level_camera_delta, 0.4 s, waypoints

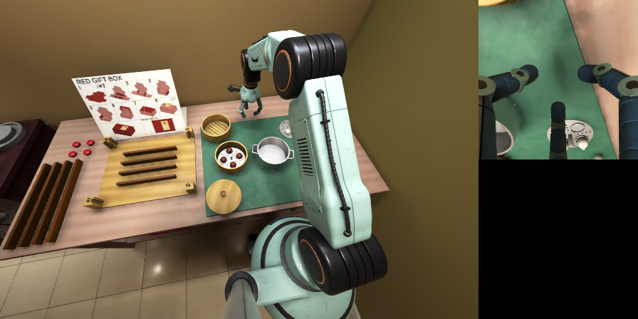R 48 586 602, 0 100 0, 69 0 73, 49, tips 0 -33 147, 28 16 147, -28 16 146. Base. Camera 704, 0 87 49, 100 0 0

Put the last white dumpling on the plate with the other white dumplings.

R661519520500500500501t500500500i500500500m500500500 B500500500
